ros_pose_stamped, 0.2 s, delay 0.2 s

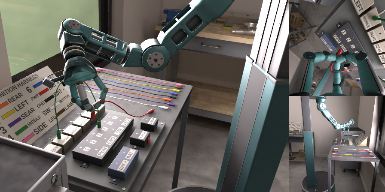R 493 147 963, -32 25 -91, -7 -97 -24, 0, tips 0 -10 137, 4 2 136, -9 5 137. Base. Camera 434 888 1397, -11 -88 -46, -99 9 6
pose: {position: {x: 0.4933, y: 0.1470, z: 0.9628}, orientation: {x: -0.978, y: 0.016, z: 0.166, w: 0.126}}
gripper: {position: 0.0004}
thumb: {thumb_x: 0.0000, thumb_y: -0.0100, thumb_z: 0.1372}
index: {index_x: 0.0043, index_y: 0.0025, index_z: 0.1356}
middle: {middle_x: -0.0091, middle_y: 0.0053, middle_z: 0.1371}
base: {forward: 0.0000, left: 0.0000, turn_left: 0.000}

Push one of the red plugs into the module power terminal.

pose: {position: {x: 0.4863, y: 0.1740, z: 0.9059}, orientation: {x: -0.966, y: 0.004, z: 0.228, w: 0.118}}
gripper: {position: 0.0000}
thumb: {thumb_x: 0.0000, thumb_y: 0.0029, thumb_z: 0.1271}
index: {index_x: -0.0096, index_y: -0.0055, index_z: 0.1225}
middle: {middle_x: 0.0068, middle_y: -0.0037, middle_z: 0.1230}
base: {forward: 0.0001, left: 0.0000, turn_left: 0.000}
